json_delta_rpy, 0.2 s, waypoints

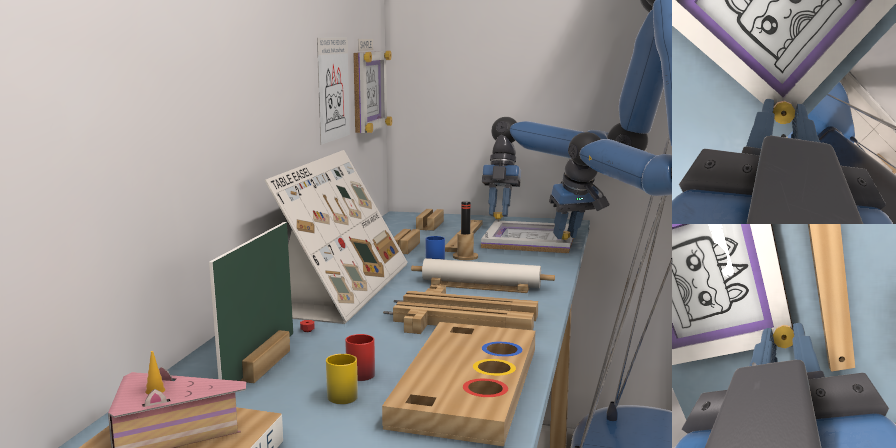R 463 -213 54, 1 37 -93, 100 -4 0, 24. L 275 -21 53, 19 -32 -93, -85 -53 0, 26. Base. Camera 144 1917 505, 34 -92 -22, -94 -34 -3

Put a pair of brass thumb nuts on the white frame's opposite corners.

{"right": {"position": {"x": 0.1, "y": 0.0, "z": -4.3}, "grip": 0.00}, "left": {"position": {"x": 0.1, "y": 0.0, "z": -3.3}, "grip": 0.00}, "base": {"forward": -0.1, "left": 0.0, "turn_left": 0.0}}
